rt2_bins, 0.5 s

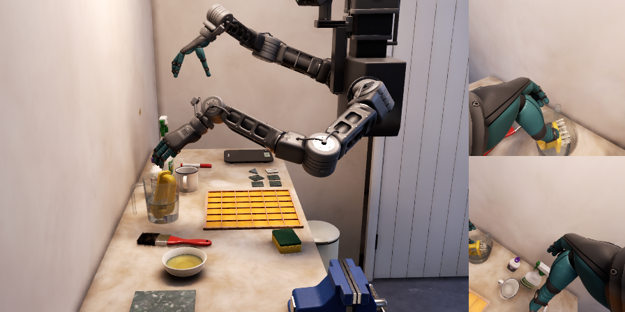R 635 18 441, 0 0 -100, 100 4 0, 96, tips 15 -12 123, 21 106 124, 4 106 125, -13 107 122. L 711 310 222, 43 -37 -82, -66 -75 -1, 58, tips 15 -10 124, 21 -83 126, 4 -83 125, -12 -83 122. Camera 524 1801 702, -2 -95 -31, -100 3 -1

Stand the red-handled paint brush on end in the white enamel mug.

0 128 128 128 128 128 128 0 128 128 128 128 128 128 128 128 128 128 128 128 128 128 128 128 128 128 83 128 144 127 125 114 127 130 159 95 129 160 103
